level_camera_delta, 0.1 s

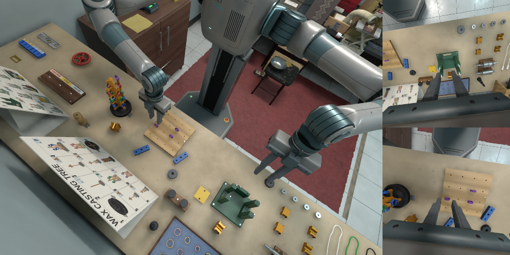R -70 760 434, -2 100 -2, 81 0 -58, 35. L 311 576 146, -15 97 -21, 81 0 -58, 35. Base. Camera 1696, 11 88 46, 99 -12 0

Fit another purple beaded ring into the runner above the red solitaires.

R502546496499500500500 L500499501 B500500500
